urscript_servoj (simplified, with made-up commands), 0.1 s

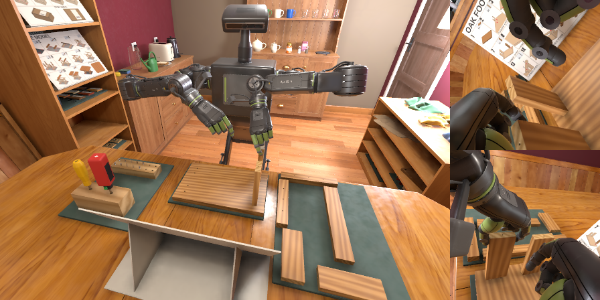R joints 89 46 -76 120 101 -53 27, 366 -11 1008, -28 32 -91, 59 80 10, 45, tips 15 6 121, 15 89 123, 6 43 74, -10 40 66, -22 39 59. L joints 110 33 -98 135 70 -102 94, 377 131 964, 0 29 -96, -100 -1 0, 36, tips 15 -11 124, 15 -80 125, 6 -45 63, -10 -43 56, -22 -42 51. Torso joints 349. Base. Camera 1055 164 1397, -81 -20 -56, -24 97 0
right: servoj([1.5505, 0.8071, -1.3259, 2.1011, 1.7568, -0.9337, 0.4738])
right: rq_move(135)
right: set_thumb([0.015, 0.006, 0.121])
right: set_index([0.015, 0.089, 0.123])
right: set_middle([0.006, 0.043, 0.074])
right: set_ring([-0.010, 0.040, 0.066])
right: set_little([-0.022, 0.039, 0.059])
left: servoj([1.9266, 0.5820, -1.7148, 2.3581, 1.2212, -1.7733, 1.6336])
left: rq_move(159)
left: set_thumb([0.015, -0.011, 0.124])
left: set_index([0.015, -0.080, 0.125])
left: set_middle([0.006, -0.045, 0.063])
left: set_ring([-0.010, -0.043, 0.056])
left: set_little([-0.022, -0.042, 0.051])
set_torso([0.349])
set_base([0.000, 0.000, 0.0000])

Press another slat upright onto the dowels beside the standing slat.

right: servoj([1.5515, 0.8002, -1.3271, 2.0977, 1.7538, -0.9336, 0.4782])
right: set_thumb([0.014, 0.006, 0.122])
right: set_ring([-0.010, 0.040, 0.065])
right: set_little([-0.021, 0.039, 0.059])
left: servoj([1.9200, 0.5839, -1.7220, 2.3587, 1.2159, -1.7694, 1.6333])
left: rq_move(197)
left: set_thumb([0.016, -0.031, 0.122])
left: set_index([0.017, -0.062, 0.122])
left: set_little([-0.022, -0.042, 0.052])
set_base([0.000, 0.000, -0.0001])
